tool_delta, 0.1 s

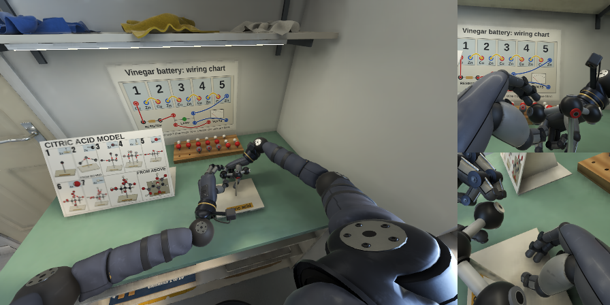R 9 546 439, -16 69 -71, -92 15 35, 23, tips 15 28 125, 24 66 125, 6 66 126, -10 40 66, -21 39 60. L -22 449 407, 45 42 79, 41 69 -60, 40, tips 15 -19 124, 24 -74 125, 6 -75 125, -10 -41 63, -21 -39 58. Base. Head -30 39. Camera 583, 0 63 77, 100 0 0

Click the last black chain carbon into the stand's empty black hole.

R491499512503500502508t500500500i500500500m497516505r500500501l500500500 L498499503500500500499t500500500i500500500m500500500r500500502l500500502 B500500500
